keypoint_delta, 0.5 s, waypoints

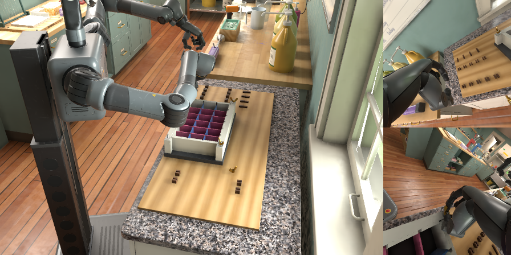R -7 780 1441, 0 100 -1, -46 0 89, 2, tips 17 33 107, 25 57 108, 6 45 63, -14 42 56. L 13 657 1683, 0 100 0, -100 0 -4, 9, tips 17 -29 108, 25 -64 109, 6 -44 75, -13 -40 67. Base. Camera 874, 0 55 84, 100 0 0

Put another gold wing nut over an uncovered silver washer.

R500494499503500495498500505t500496500i500504501m500500500r500499500 L500500499496500501505500501t500500500i499500500m500500500r500500500 B500500500
